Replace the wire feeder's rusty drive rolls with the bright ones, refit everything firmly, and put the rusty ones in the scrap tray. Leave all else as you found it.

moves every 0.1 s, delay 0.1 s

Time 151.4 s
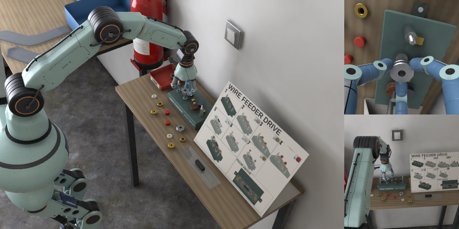C547 R515818579500600500597500524028t500478646i519510646m481511646e445714549

R500512501
R499511501
R499510500
R500509500
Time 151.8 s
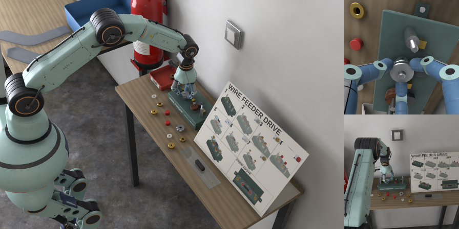C547 R515823579500600500597500524028t500479646i519510646m480511646e446716549

R500508501
R500505501
hold
hold
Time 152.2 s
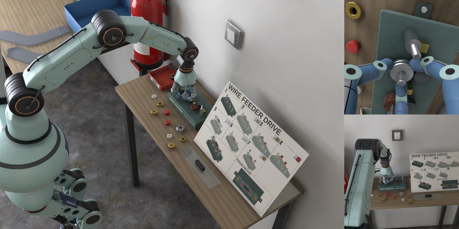C547 R515825579500600500597500524028t500478646i519510646m480511646e447717550

R500501500t500506498i493495497m507496497
Rt500499500i499500500m501500500
Rt500498500i502501500m498501500
Rt500496500i504502500m497502500
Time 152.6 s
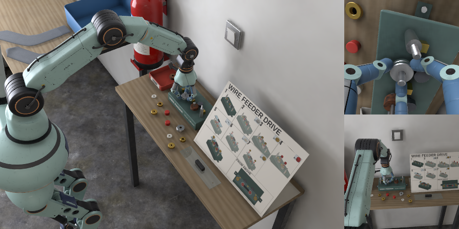C547 R515825579500600500597500524031t500477646i520512646m479512646e447717550

Rt500496500i504502500m497502500
hold
Rm498501500
R500500500m498501500
R500496500
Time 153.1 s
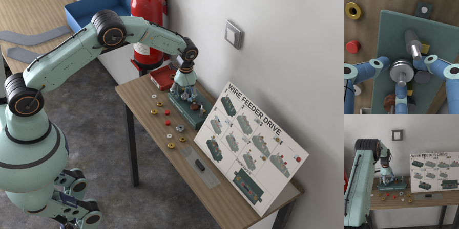C547 R515826579500600500597500524039t500473646i524513647m476513646e447717550

R500488500m500501500
R501480498500496500500t500499500m501500500
R503475494500490500500i501501500
R509476484500481500500t500499500m500500501
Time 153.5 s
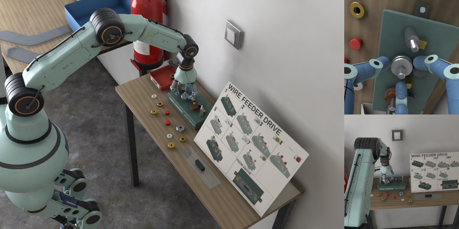C547 R515819578500600500596500528040t500472646i524514647m476514646e445713548

R518481472500468500500t500499500
R521492468500465500500
R519504471499470501500
R512516481499480500500
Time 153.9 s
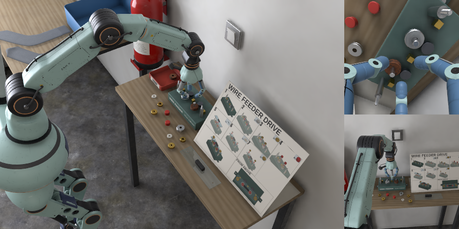C547 R523813567500600501575499566041t500471646i525514647m475514647e448714542

R505526492500489500500
R501527498
R500520500
R500511500
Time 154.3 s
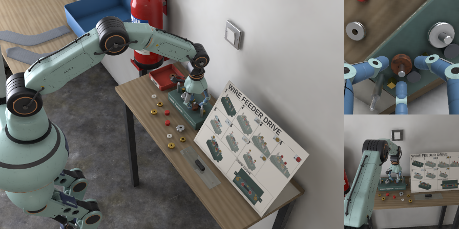C547 R525823563500600500564500576041t500471646i525514647m475514647e451720542

R500504501
hold
hold
R500500500
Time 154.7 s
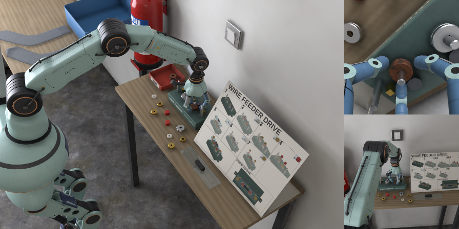C547 R525825563500600500565500576041t500471646i525514646m475514647e451720542

Rt500505500i496498500m505497500
hold
Rt500505500i496498500m505497500
Rt500505500i496498500m505497500
Rt500500501i496498500m501500499
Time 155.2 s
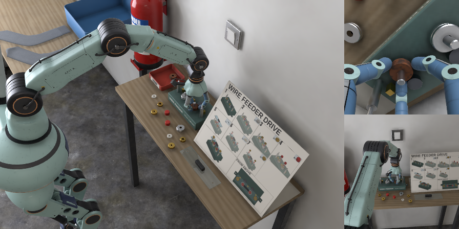C547 R525825563500600500565500576031t500476647i521511646m480512647e451720542

Rt500499500i496498500
Rt500504499i497499499m506497498
Rt500510496i492496496m512493495
Rt500511496i488494494m515492494
Rm513492494
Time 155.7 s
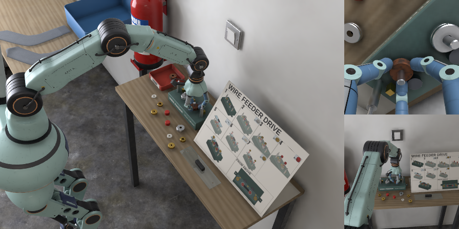C547 R525825563500600500565500576028t500478647i519511646m481511647e451720542

R500497500
R500492500
R500487500
R500484500
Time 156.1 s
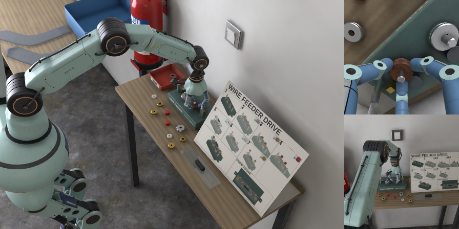C547 R525822563500600500565500576028t500478647i519511646m481511647e451719542

R500482500
R500482500t500511496i487493494m515491493
R498481502500499500500t500512495i485492493m516490492
R496479507t500513494i484491492m518489491
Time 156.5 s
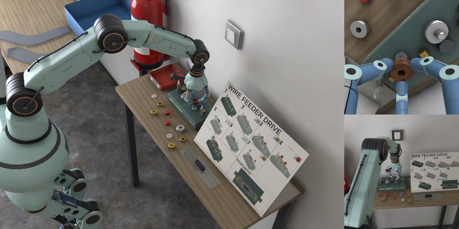C547 R525814564500600500564500577028t500478647i519510646m482511647e448715541

R490480518499498500500
R483483532499497500500
R477488542500497500500
R474492547500496500500
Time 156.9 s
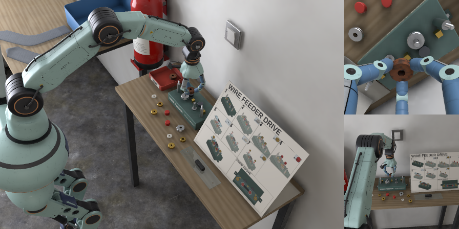C547 R518807576501600500561500579027t500478646i519510646m482511647e443710547

R474496546500496501500
R475496546501495501500
R475497546501495500500
R474498547500495500500
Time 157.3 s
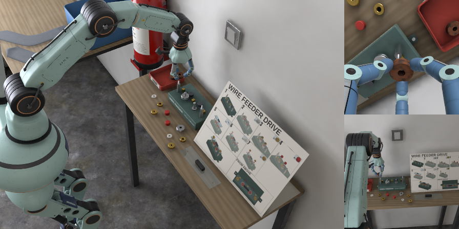C547 R506805597500600500556500583027t500478646i519510646m482511647e437708555

R476506543500495500500
R478517539500496500500
R484530530501496500500
R491542518501496500500
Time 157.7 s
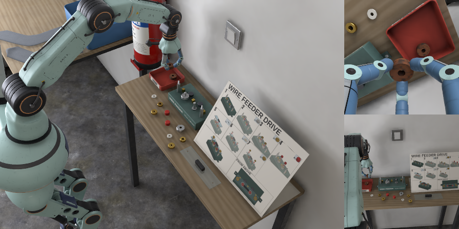C547 R497812613500600500550500587027t500478646i519510646m482511647e435713564

R496545508500497500500
R498538503500498500500
R499530501
R500523500501499500500i483493492
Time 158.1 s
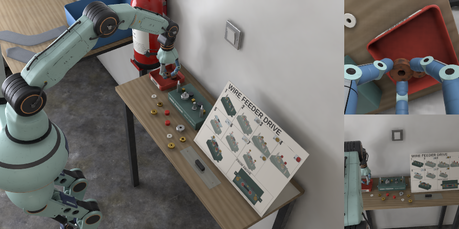C547 R496830616500600499547500588027t500478646i519510646m482511647e438722568

R501518499
R500515499
R500511500
R500506500
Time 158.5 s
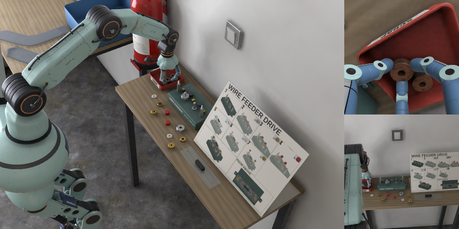C547 R496836615500600500547500588027t500478646i519511646m482511647e440726569

R500504500
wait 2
Rt500509496i488494494m514492493
Rt500503499i496498498m505497498
Rt500499500i501501500m499500500
Rt500497500i503502500m497502500
Rt500495500i504503500m496502500
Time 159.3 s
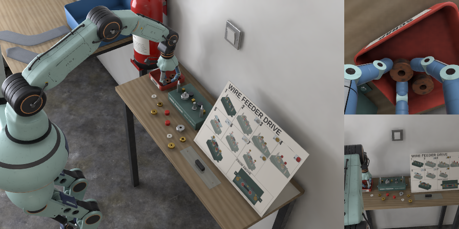C547 R496837615500600500547500588031t500477647i520511646m480512647e440726569

Rt500494500i505503500m494503500
Rt500496500m493503500
Ri502501500
R500499500m496502500
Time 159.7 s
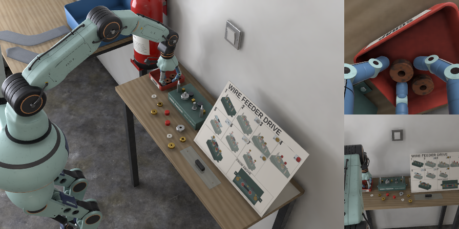C547 R496837615500600500547500588042t500471647i525514646m475515647e440726569

R500492500
R499483499m500499500
R496477493500501500500m502499500
R492475485500502500500
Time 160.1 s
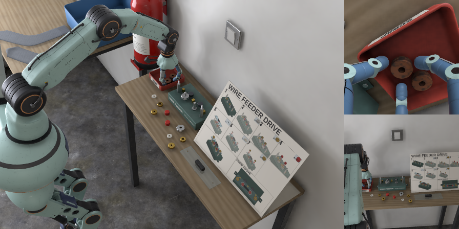C547 R496832615500600500547500588044t500471647i525515646m473516647e438721568

R485481471500504500500
R479489459500506500500
R476495453500507501500
R476498450499508501500
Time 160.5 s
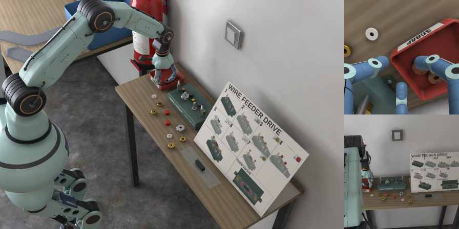C547 R487825598501600501554499584043t500471647i525515646m474515647e433706559

R484500449499508500500
R493500448500508500500
R507499447500509501500
R520499450499509501500
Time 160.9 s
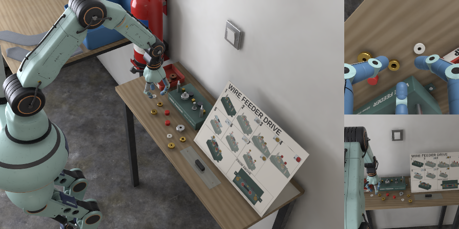C547 R483825578501600501563499578043t500471647i525515646m474515647e432698548

R529499455499509501500
R535499458499509500500
R538500460499508500500
R538502460499507500500
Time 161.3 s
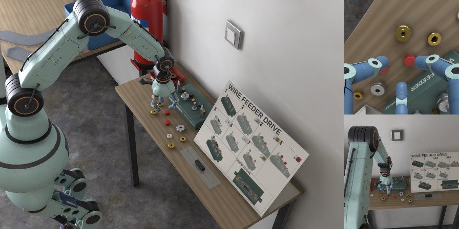C547 R496825559500600500573500568043t500471647i525515646m474515647e438701539

R533507465500506500500
R527513471500505499500
R517518483
R507518493
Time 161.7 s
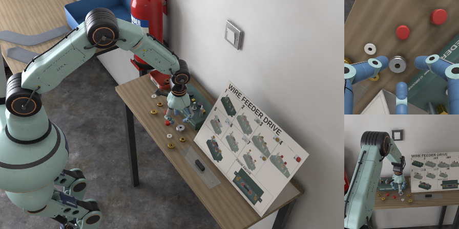C547 R509829544500600500578500562043t500471647i525515646m474515647e446708534

R501511499
hold
R499500500500501500500
hold
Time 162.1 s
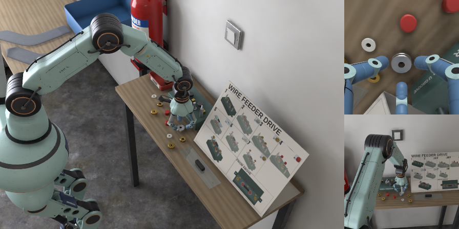C547 R510833544500600500578500562043t500471647i525515646m474515647e447710534

hold
R500507500
R501512500
R501513500
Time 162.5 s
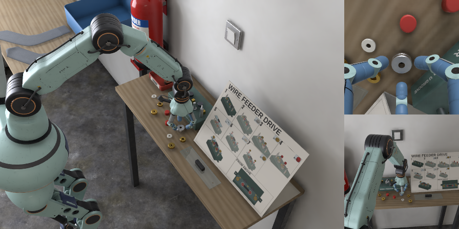C547 R510835544500600500579500561043t500471647i525515646m474515647e448712534

R500509501
R499506500
hold
hold
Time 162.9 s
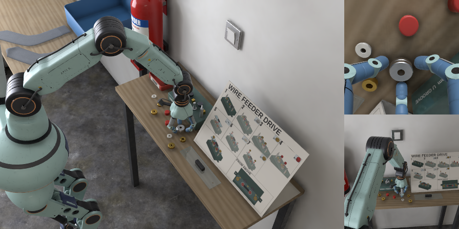C547 R510838544500600500579500561043t500471647i525515646m474515647e449713534

hold
Rt500505500i496498500m504498500
hold
Rt500505500m504497500
Rt500505500i496498500m504497500
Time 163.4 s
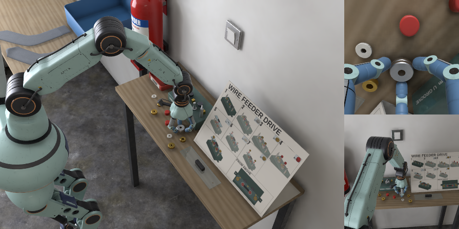C547 R510838544500600500579500561034t500476647i522513646m478513647e449713534

Rt500505500i497498500m504497500
Rt500499500i499499500m504498500
Rt500502499i498498499m503499499
Rt500508497i491494496m509495496
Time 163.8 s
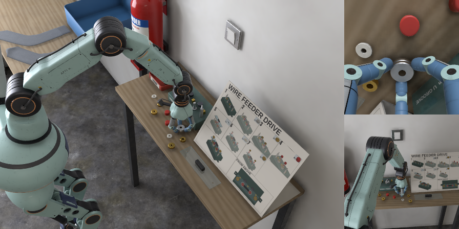C547 R510838544500600500579500561030t500477647i521512647m480511647e449713534

Rt500511495i488493494m511494494
Rt500510496
R500497500m510493495
R500491500
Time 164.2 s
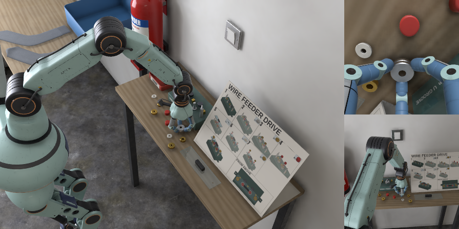C547 R510838544500600500579500561028t500479646i520512646m481511646e449713534

R501480503500498500500
R502467507500496500500
R505459514500495500500t500510496i488493495m511493495
R508455521499493500500t500511496i487492494m513492494
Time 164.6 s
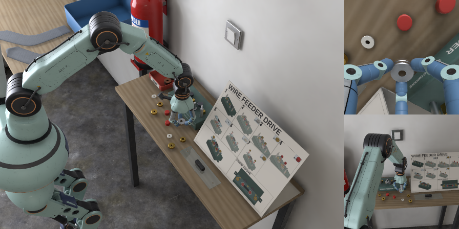C547 R511825547500600500576499565028t500479646i520512646m481511646e445707535

R515459527499491500500t500512495i485491493m515491493
R523466530500491500500t500513494i484491492m515491492
R527479528500493501500
R524495523500495501500
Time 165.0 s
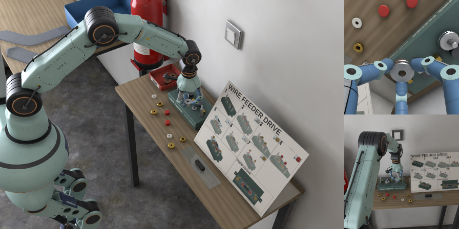C547 R520810559500600500567500574028t500479646i519512646m481511646e445708539

R517507516500496500500
R508515508
R502514502
hold
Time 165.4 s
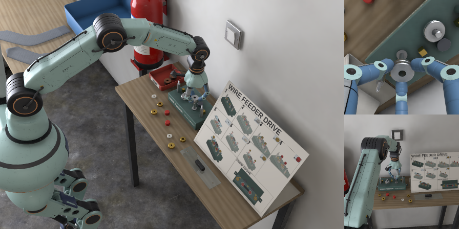C547 R525815563500600499564501576028t500479646i519512646m481511646e449716541

hold
hold
R500502499
R500504499
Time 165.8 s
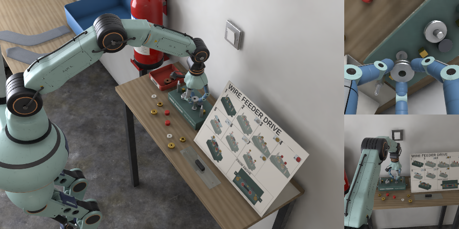C547 R525815563500600500565500576028t500479646i519512646m481511646e449716541

R500505499
R500504500
R500504500
R500503500
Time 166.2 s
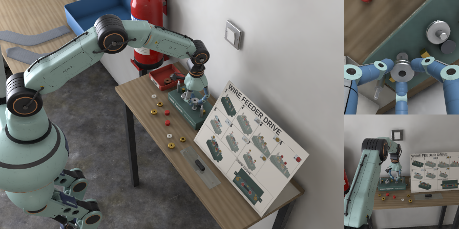C547 R525817563500600500565500576028t500479646i519512646m481511646e449717541

R500502500
hold
hold
hold
R500504500
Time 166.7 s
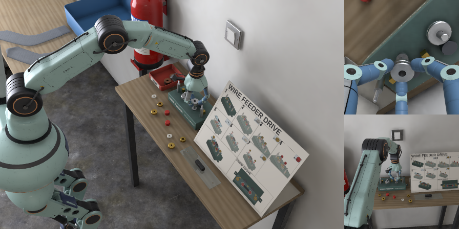C547 R525818563500600500565500576028t500479646i519512646m481511646e449717542

R500508500
R500511500
R500512500
R500511500
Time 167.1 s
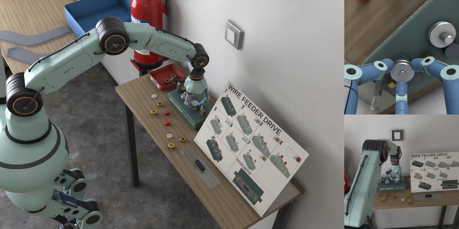C547 R525822563500600500565500576028t500479646i519512646m481511646e451719542

R500510500
R500507500
R500504500
R500502500
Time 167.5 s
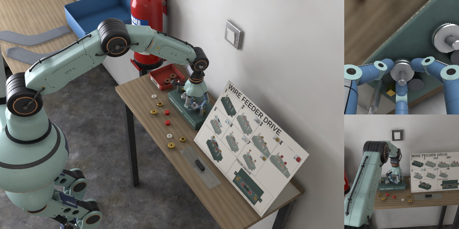C547 R525825563500600500565500576028t500479646i519512646m481511646e451721542

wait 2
Rt500506498i492495497m508495497
Rt500499500i499500500m501500500
Rt500498500i502501500m498501500
Rt500496500i503502500m497502500
Rt500495500i505503500m495503500
Rt500495500i506503500m495503500
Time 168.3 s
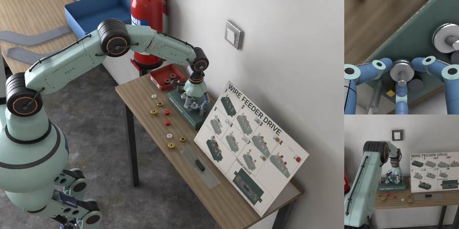C547 R525826563500600500565500576034t500475646i522513646m479512646e451721542

Ri506503501m497502500
Ri504503501
R500496500i503503501
R500489500
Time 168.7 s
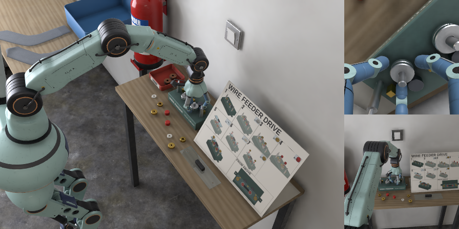C547 R525825563500600500565500576044t500471646i528515647m475515646e451720542

R499480500501498500500
R499472499501496500500i498500500
R496469495500494500500i497498500
R491471489499492500500
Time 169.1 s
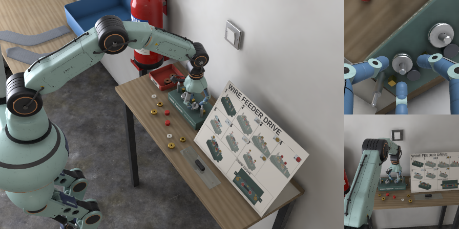C547 R524816563500600500561499579044t500471646i528517647m475515646e448714541

R486483481500489500500
R481497472500486500500
R480510465500483501500
R483518462500481501500
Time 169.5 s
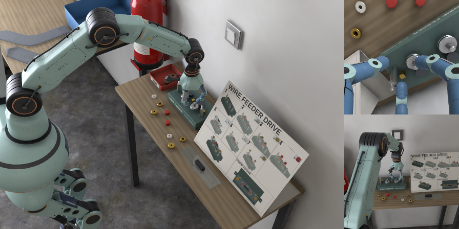C547 R517811553501600500546499589042t500471646i526515647m475515646e443704535

R488524461499481500500
R493527461499482500500
R496530465500484501500
R498533471500486501500
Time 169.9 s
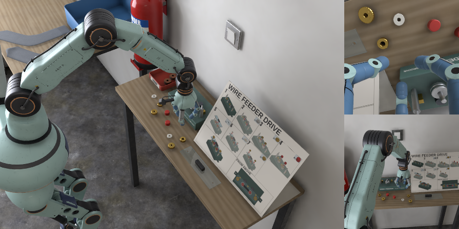C547 R513822536500600500519500598042t500471646i525515647m475515646e445706528

R499530481499490500500
R500523492
R500514498500499499500
hold
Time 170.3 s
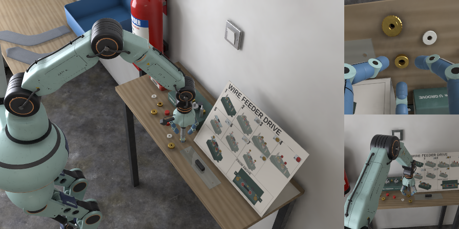C547 R512833529500600500507500600042t500471646i525515647m475515646e449711526

hold
hold
R500505501
R500510501
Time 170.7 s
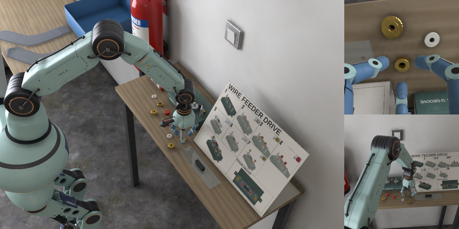C547 R512834529501600500507500600042t500471646i525515647m475515646e449711527

R501511500
R500508500
R500505500
hold
